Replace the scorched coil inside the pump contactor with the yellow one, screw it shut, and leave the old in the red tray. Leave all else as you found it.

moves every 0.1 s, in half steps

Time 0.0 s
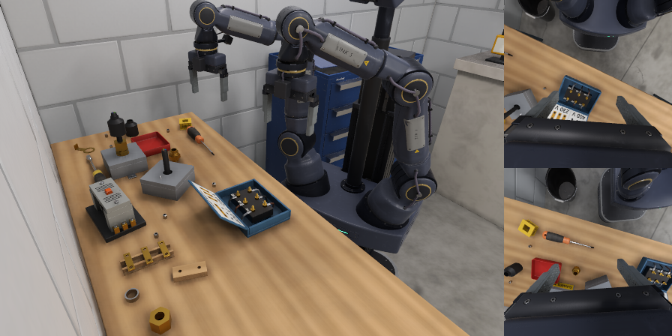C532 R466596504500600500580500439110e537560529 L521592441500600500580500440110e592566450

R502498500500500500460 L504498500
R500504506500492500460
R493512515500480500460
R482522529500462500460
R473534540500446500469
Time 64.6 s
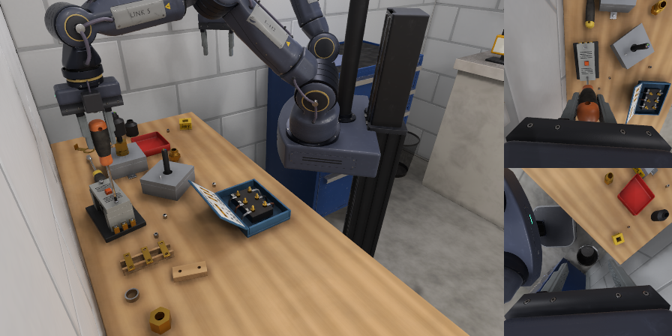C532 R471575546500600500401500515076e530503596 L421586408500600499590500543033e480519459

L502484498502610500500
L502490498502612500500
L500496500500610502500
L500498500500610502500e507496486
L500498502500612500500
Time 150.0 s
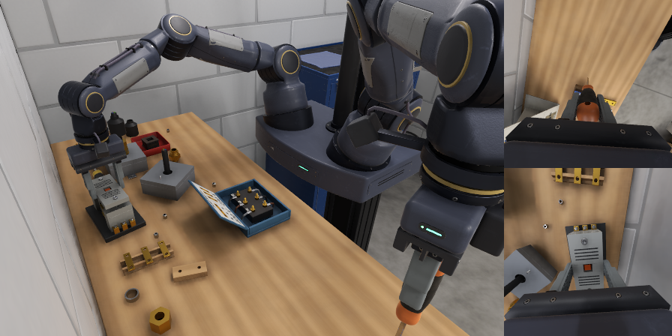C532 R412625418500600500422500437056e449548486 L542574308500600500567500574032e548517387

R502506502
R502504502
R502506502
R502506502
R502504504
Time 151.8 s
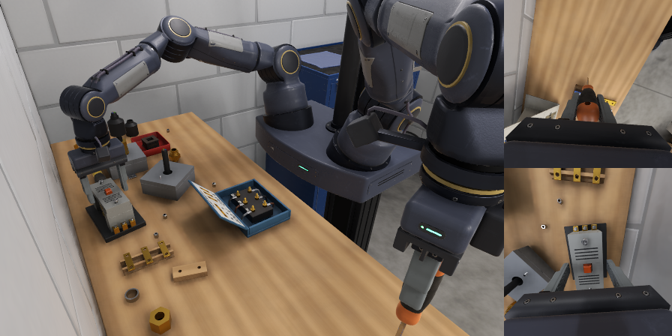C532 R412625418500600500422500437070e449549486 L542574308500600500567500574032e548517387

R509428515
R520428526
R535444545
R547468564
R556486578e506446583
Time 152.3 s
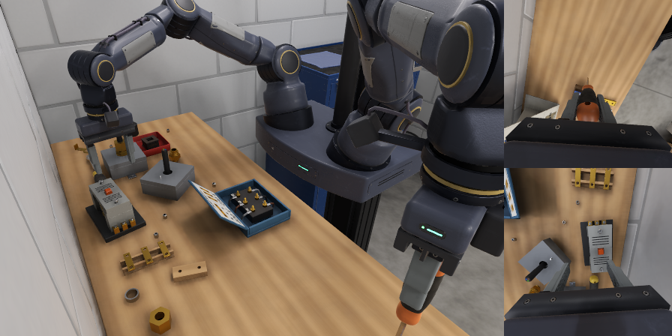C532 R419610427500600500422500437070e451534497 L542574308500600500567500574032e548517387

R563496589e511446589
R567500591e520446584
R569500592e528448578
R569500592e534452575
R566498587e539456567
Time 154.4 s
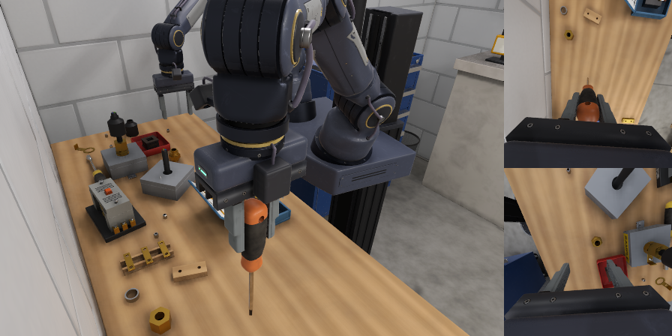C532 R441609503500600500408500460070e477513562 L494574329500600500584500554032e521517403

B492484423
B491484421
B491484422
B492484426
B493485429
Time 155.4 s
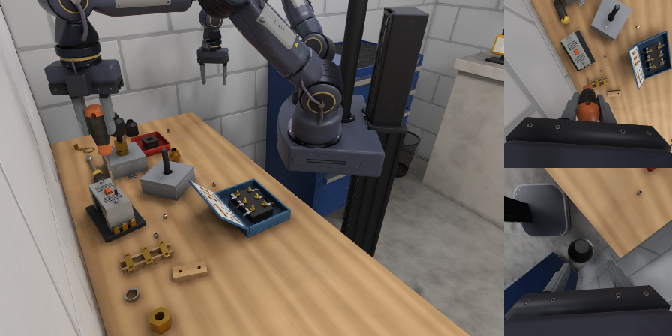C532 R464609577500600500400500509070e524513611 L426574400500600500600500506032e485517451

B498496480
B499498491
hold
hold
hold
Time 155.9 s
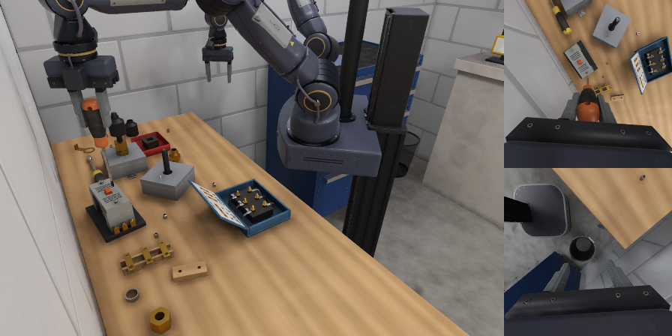C532 R467609582500600500401500513070e528513614 L422574406500600500600500502032e483517455

hold
R492488475500500500492
R480478448500502500500 L502498502500502500500
R472468426500504500500 L500506502500516500500
R465462409 L498514506500534500500
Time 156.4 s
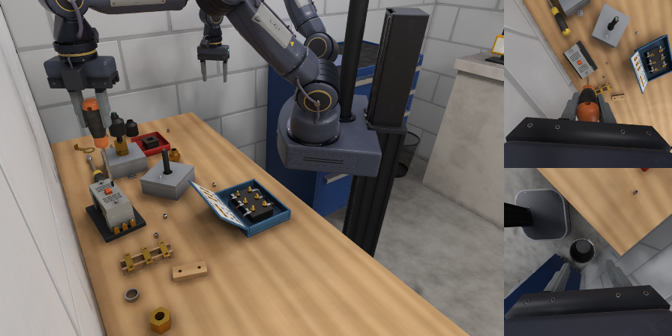C532 R463605572500600500401500515062e523513610 L422575406500600500600500497032e483517455

R463460403500504500500e445512458 L495522508500550500500
R463460405e445514456 L495526512500560500500
R463460405500504502500e446512448 L495522510500552500500
R465460407e448512442 L497514508500538500500
R472468424500502500500 L500506504500520500500
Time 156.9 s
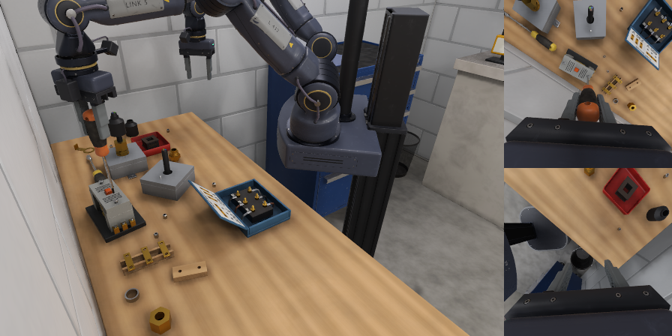C532 R452594545500600500402500518062e509516596 L420581408500600500588500453032e483517455

R478476444500502500500
R490488473
hold
hold
L504498502
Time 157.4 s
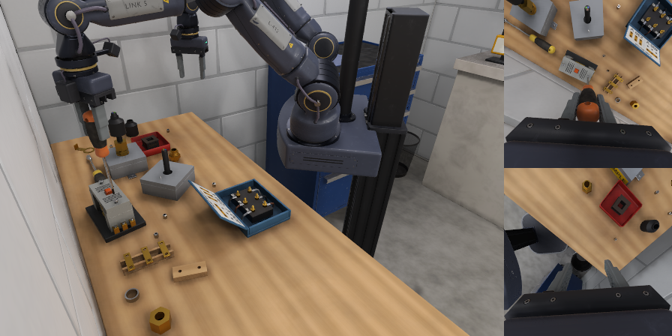C532 R449591538500600500402500519062e505517590 L420581408500600500587500451032e483517455

hold
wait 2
R504498502
R504498504
hold
hold
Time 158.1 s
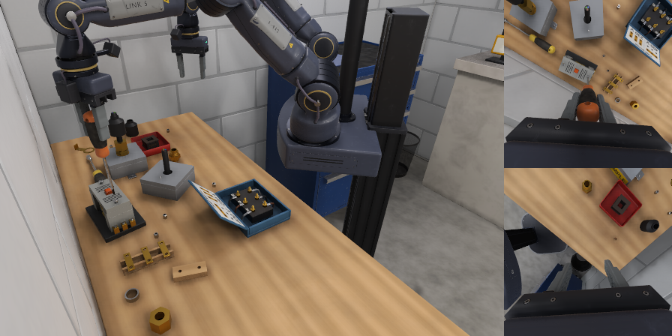C532 R449591538500600500402500519062e505517590 L420582408500600500587500451032e483517455

hold
L504504500500502502500
L504512498
L504514498
L504514500
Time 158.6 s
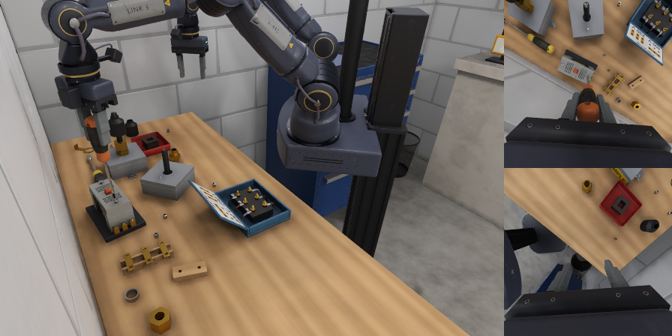C532 R449591538500600500402500519062e505517590 L420584408500600500587500450032e483517455

L504512502
L502512502500508500500
L502506502500542500500
L502508502500580500500
L502508502500596500500
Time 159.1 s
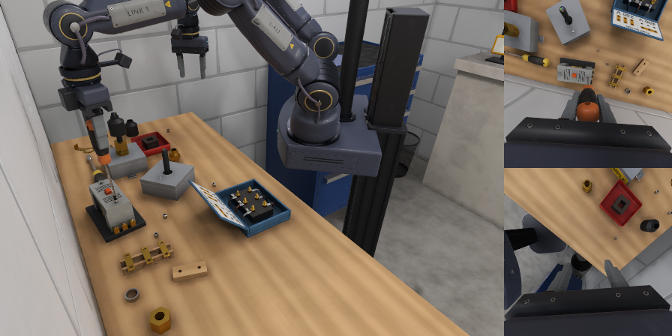C532 R449591538500600500402500519062e505517590 L420586408500600500560500420032e484517453

L502508502500600500500
L502508502502600500500e505500488
L504508502502600500500e503502488
L504508502500602500500
L504508502500602500500
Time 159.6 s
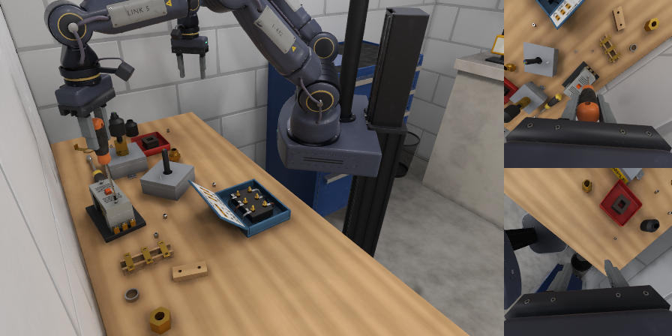C532 R449591538500600500402500519062e505517590 L420586408499600500470500405032e486516449

L504508502500600500500
L504508502500600498500
L504508502500602498500
L504508502500596500500
L504508500500560500500
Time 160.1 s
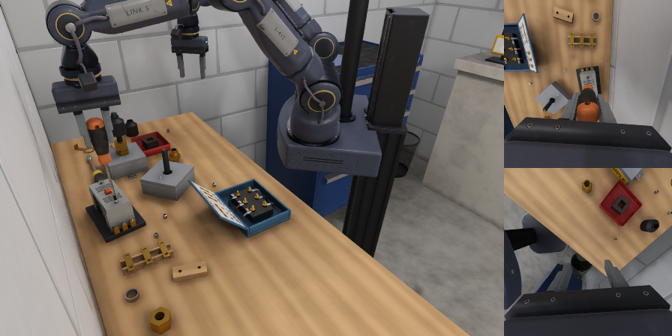C532 R449591538500600500402500519062e505517590 L420586409500600500407500462032e489515445

hold
hold
hold
L502496502500454498500
L502486502500408498500e486504521
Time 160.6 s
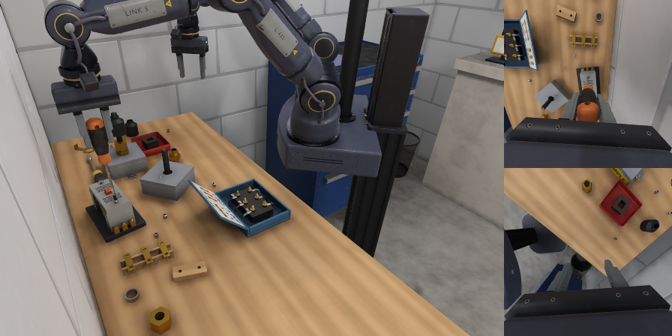C532 R449591538500600500402500519062e505517590 L420585408500600501417501444032e489515445

L502484502500392500500
L502490502500390500500
L504496500500388500500
L502496500500390500500
L504496500500388500500
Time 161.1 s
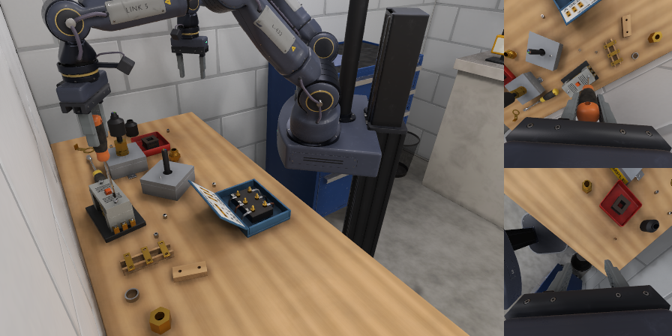C532 R449591538500600500402500519062e505517590 L420584408500600501507501400032e486516450

L504498500500388500500e484510521
L504498500500390500500
L504498500500388500500
L504498500500388500500
L504498500500388500500
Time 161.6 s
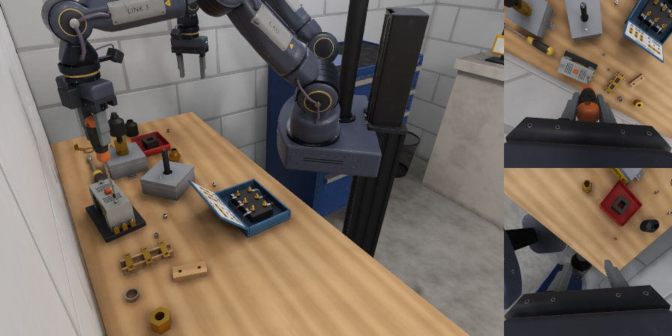C532 R449591538500600500402500519062e505517590 L420584408499600500590501455032e483517454

L504496502500388500500
L506498502500388500500e482512523
L504508502500390500500
L504518502500404500500
L504514502500480500500
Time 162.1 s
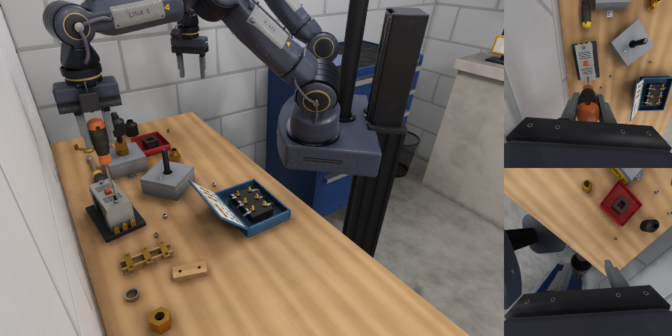C532 R449591538500600500402500519062e505517590 L421586408500600500589501545033e480520460

L502506502500568500500
L500506502500606500500
L500506500500612500500
L500506500502616500500e505498482
L502506500502614500500
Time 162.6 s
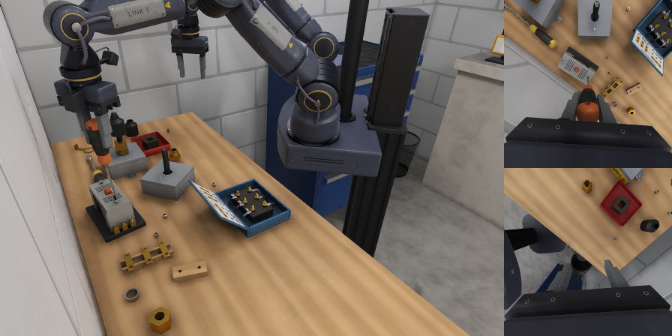C532 R449591538500600500402500519062e505517590 L420586408500600500588500452032e482518456

L502506502500614500500
L502506502500614500500
L502506502500616500500
L502506502502614500500
L502506502502614500500
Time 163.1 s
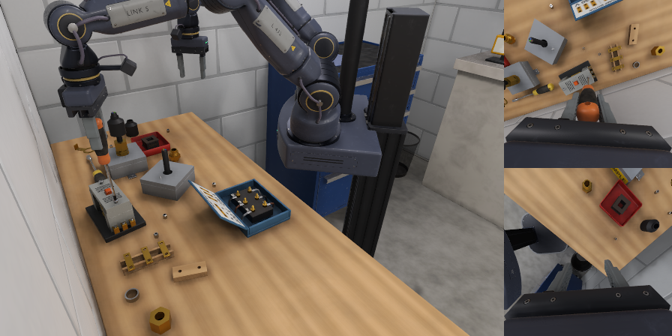C532 R449591538500600500402500519062e505517590 L420586408500600500503500400032e485516450

L504506502500616500500e505500484
L504506502500616500500
L504506502500614500500
L504506502500614500500
L504504500500600500500
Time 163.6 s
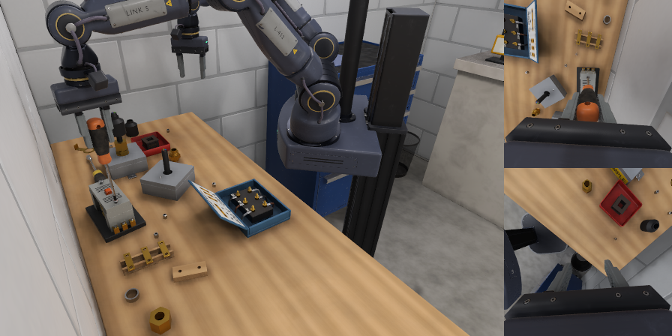C532 R449591538500600500402500519062e505517590 L420586409500600500415500447032e488515446

L502496500500520500500
L502486500500438500500
L502484502500398500500e487504519
L502490502500390500500e484506521
L502496500500392500500e485506517
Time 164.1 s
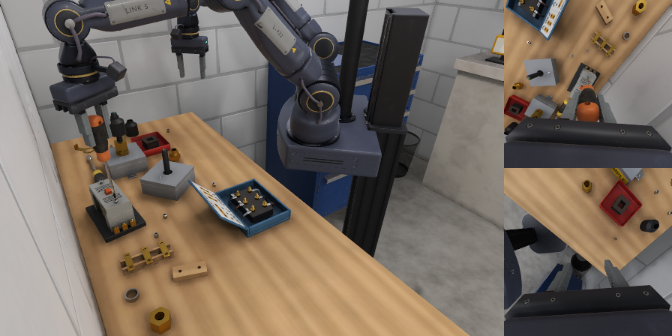C532 R449591538500600500402500519062e505517590 L420584408500600500465501406032e487516448

L502496498500388500500
L504496500500390500500
L504498502500388500500
L504498500500388500500
L504498500500390500500
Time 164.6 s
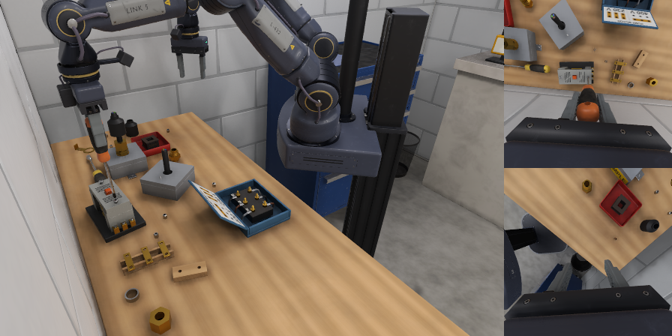C532 R449591538500600500402500519062e505517590 L420584408500600500564500423032e485516452

L504498500500388500500e484510523
L504498500500390500500
L504496502500388500500
L504498502500390500500
L504508502500390500500
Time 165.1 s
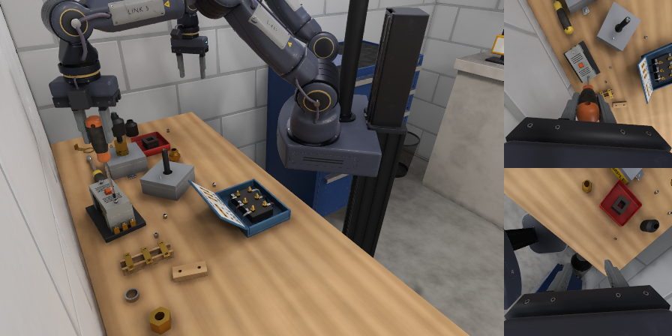C532 R449591538500600500402500519062e505517590 L420584408500600500599500517032e481518457

L504518502500404500500
L504514502498480500500e491510509
L502506502500564500500e500502496
L502506502500604500500
L502506500500614500500
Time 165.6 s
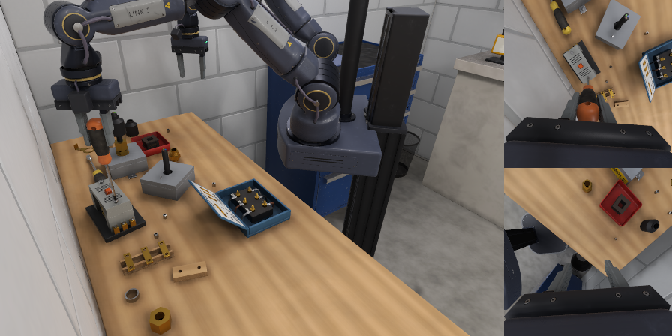C532 R449591538500600500402500519062e505517590 L420586408499600499600501492032e481519458

L502506500500612500500
L502506500502614500500
L500506500500614500500
R502498500 L502506502500614500500
L502506502500616500500e505500484
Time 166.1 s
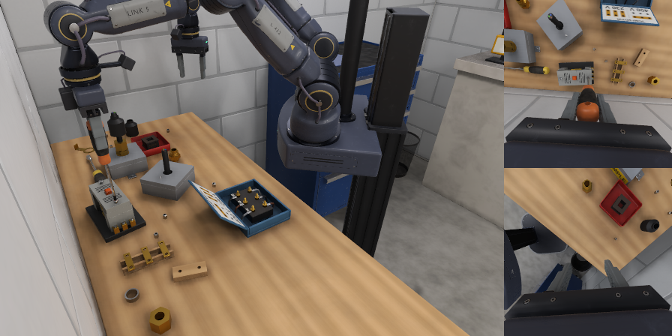C532 R449591538500600500402500519062e505517590 L420586408500600500543500410032e485516452

L502506502500616500500
L502506502500614500500
L502506500502614500500
L502506500502616500500
L504506502500614500500
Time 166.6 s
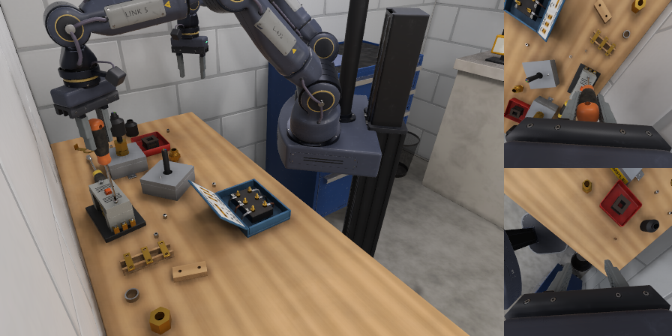C532 R449591538500600500402500519062e505517590 L420586408501600501443501418032e487516447

L504504502500614502500e507498488
L504504502500606500500
L502504502500566500500
L502504500500526500500
hold
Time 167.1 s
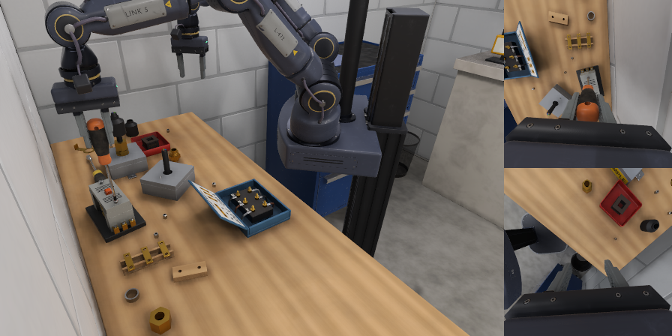C532 R449591538500600500402500519062e505517590 L420586408501600500406501466032e488515445

hold
L502494502500454500500
L502486502500408500500
L502484502500390500500
L502490502500388500500
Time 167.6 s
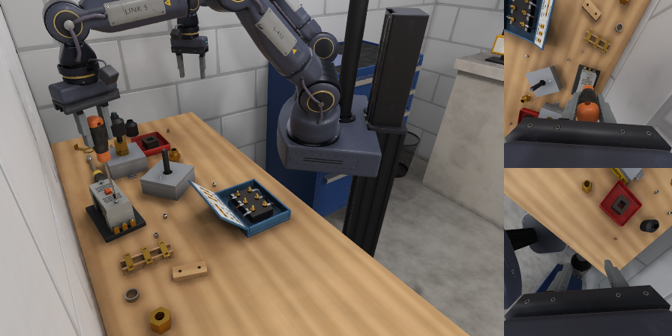C532 R449591538500600500402500519062e505517590 L420585408500600501446501416032e488515446

L502496502500388500500
L502498500500388500500e486506521
L502498500500388500500
L502496500498388500500
L502496500498388500500
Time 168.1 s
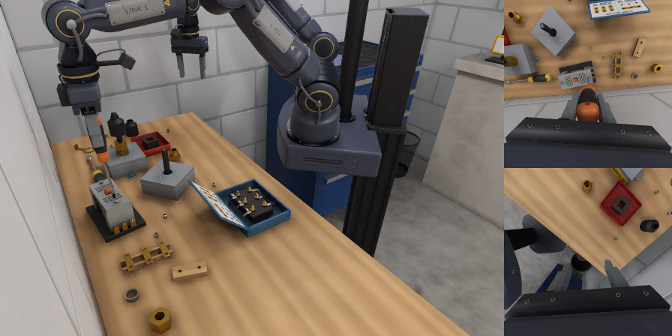C532 R449591538500600500402500519062e505517590 L420584408500600500547500412032e485516451

L504498498500388500500
L504498500500390500500
L504498500500390500500e484510521
L504498500500388500500
L504500502500388500500
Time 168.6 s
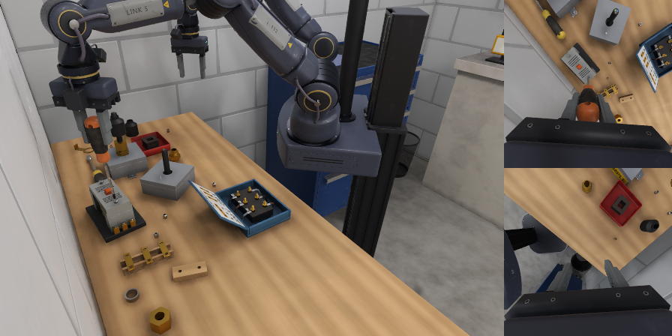C532 R449591538500600500402500519062e505517590 L420585408500600500600500496032e482518456

L506508500500390500500
L506516502500402500500
L502512502500484500500e491510509
L500506502500566502500
L500506502500606500500
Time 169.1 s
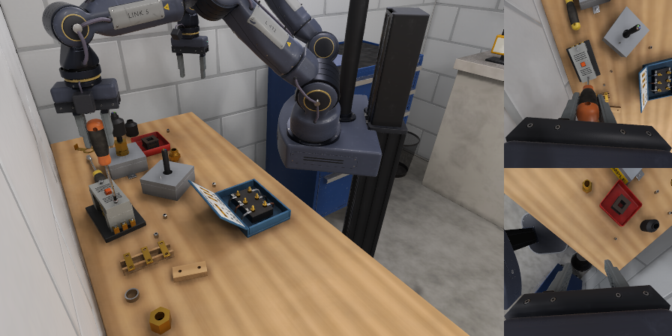C532 R449591538500600500402500519062e505517590 L420586408500600500599500514032e480520458

L500506502500612500500
L502506502502616502500
L502506502502616502500
L502506502502614500500e507498485
L502506504500614500500
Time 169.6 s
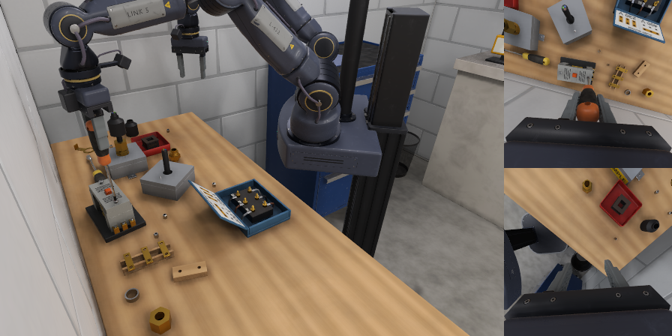C532 R449591538500600500402500519062e505517590 L420586408500600500561500421032e483517453

L502506504500616500500
L504506502502614500500
L504506502502612500500
L504506502502614500500
L504506502500614500500
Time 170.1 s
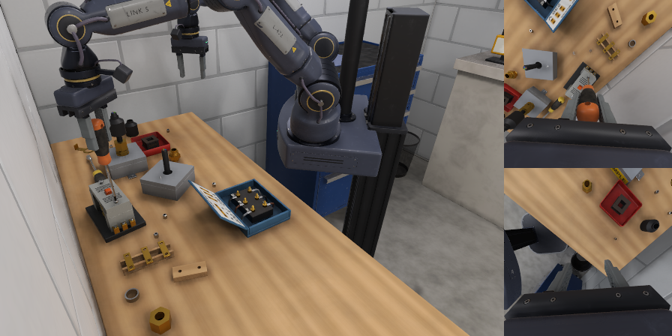C532 R449591538500600500402500519062e505517590 L420586409500600500461500408032e487515448

L504506502502614500500
L504506500502614500500e505504486
L504504500500598500500
L504496502500520500500
L502486502500436500500
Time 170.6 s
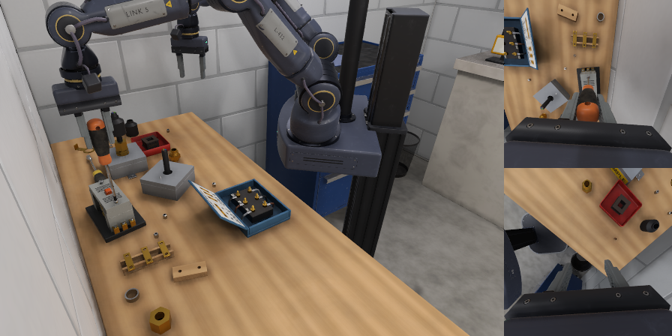C532 R449591538500600500402500519062e505517590 L420586409500600501418501443032e489515445

L502484502500398500500
L502490502500392500500
L500496500500388500500
L500498500500388500500
L502498500500388500500e484506521
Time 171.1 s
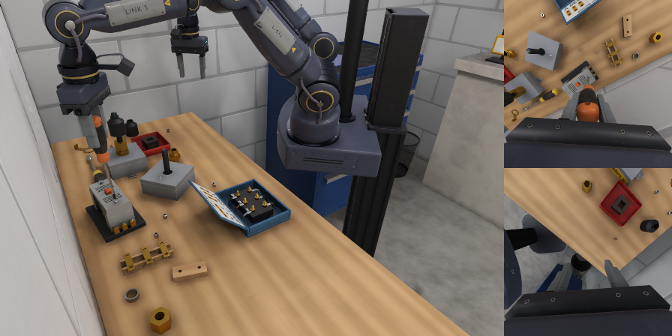C532 R449591538500600500402500519062e505517590 L420585408500600501506501400032e486516449

L504496500500390500500
L504498500500388500500
L504498500500390500500
L502498500500388500500
L502498500500388500500
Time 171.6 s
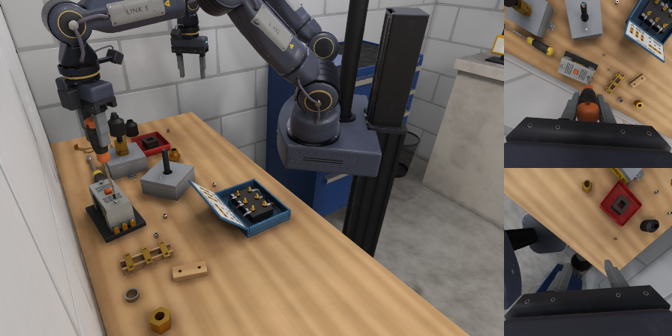C532 R449591538500600500402500519062e505517590 L420585408500600500590500456032e484517454

L504498500500388500500e482514523
L506498502500390500500
L504508502500390500500
L504516500500404500500
L504514500498480500500
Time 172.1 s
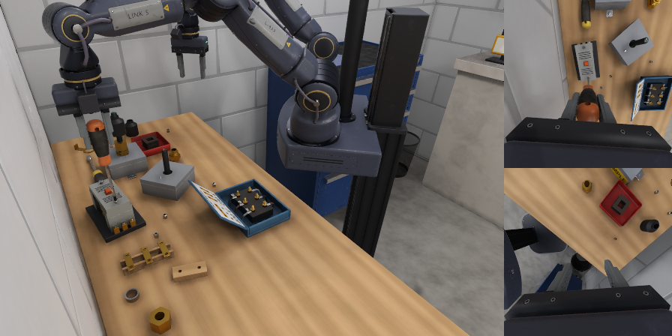C532 R449591538500600500402500519062e505517590 L420586408500600500590500545032e480520459

L502506502500566502500
L500506502500606500500
L500508502500614500500
L502508502502612500500e507496485
L502508502502614500500e507498485
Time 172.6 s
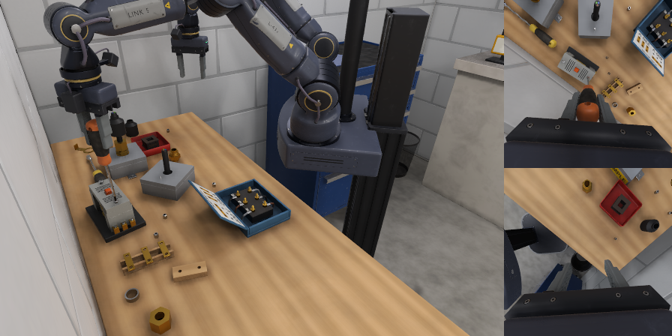C532 R449591538500600500402500519062e505517590 L420586408500600500588500452032e483518455

L502508502502616500500e509496483
L502508502502614500500e509496481
L504508502502612500500e509496481
L504508504500614500500e509498481
L504508504500616500500e509500481
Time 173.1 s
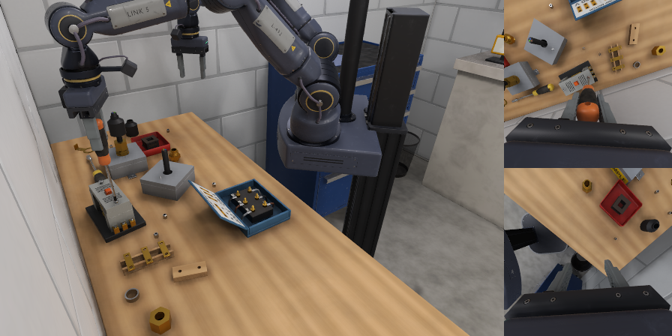C532 R449591538500600500402500519062e505517590 L420587409500600500502500400032e486516450

L504508502502614500500e508500479
L504508500502614500500
L504508502502616500500
L504508502500614500500
L504508502500606500500
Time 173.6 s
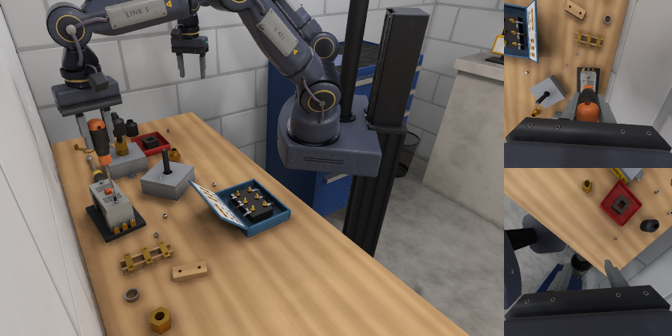C532 R449591538500600500402500519062e505517590 L420587409500600500415500448032e488515445

L504508500500566500500
L504506500500528500500
hold
hold
L502496502500456500500
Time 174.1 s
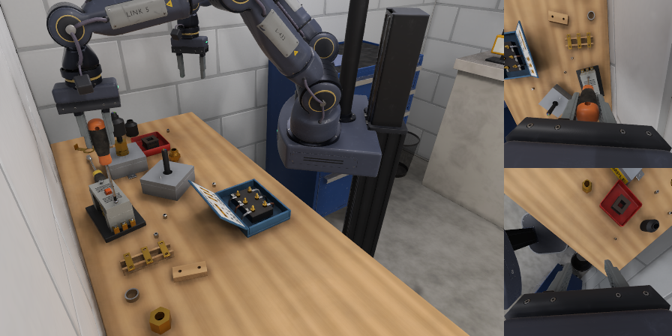C532 R449591538500600500402500519062e505517590 L420587409500600500408500461032e489515444

L502486502500408500500
L502486502500392500500e486504521
L502490502500390500500
L500496502500388500500
L500498500500388500500
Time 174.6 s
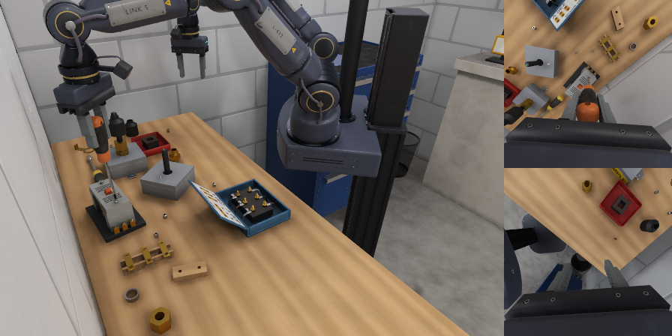C532 R449591538500600500402500519062e505517590 L420585409500600501486501401032e487516448

L500496500500390500500
L502496500500390500500
L502498500500390500500
L504498500500390500500e484508523
L504498498498388500500
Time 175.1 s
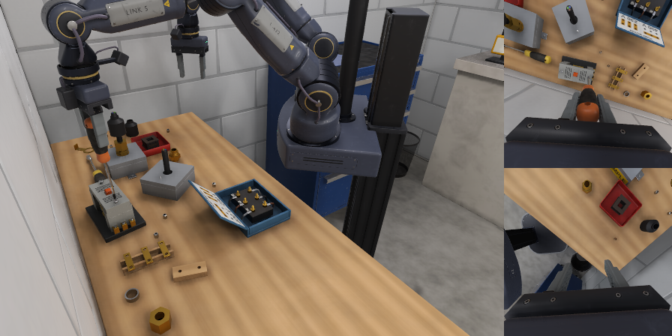C532 R449591538500600500402500519062e505517590 L420585408500600501579500439032e484517453

L502498500498392500500
L504498498500390500500
L504498500500390502500
L504508500500390500500
L506516500500404500500e481518519
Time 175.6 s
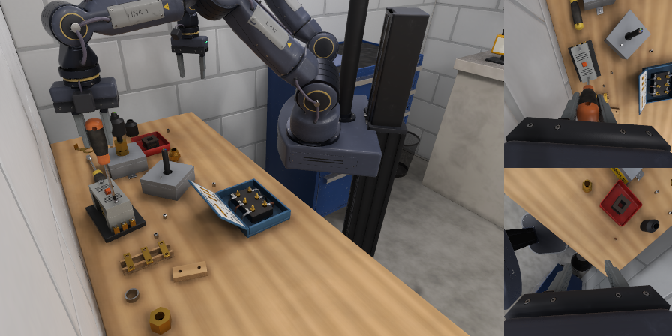C532 R449591538500600500402500519062e505517590 L420586408500600500593500536032e481519457

L504512502500482500500
L500508504500564502500
L500508504500606500500
L500508502502612500500
L502508502502614500500
